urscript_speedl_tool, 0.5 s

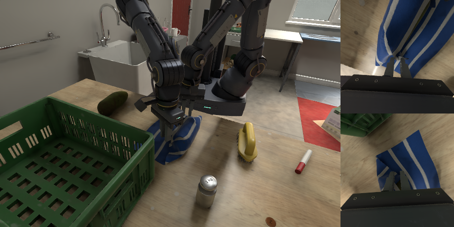R 3 418 484, 0 100 0, -59 0 80, 15. L 85 419 629, -1 100 0, -100 -1 6, 15. Base. Camera 480, 2 56 83, 100 -4 0

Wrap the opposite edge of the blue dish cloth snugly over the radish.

speedl(in_tool([0.013, 0.022, -0.029, 0.00, -0.01, 0.17]), a=5) # right
rq_move(221) # right
speedl(in_tool([-0.014, 0.023, -0.029, 0.01, 0.00, -0.16]), a=5) # left
rq_move(221) # left
set_base([0.000, 0.000, 0.000])
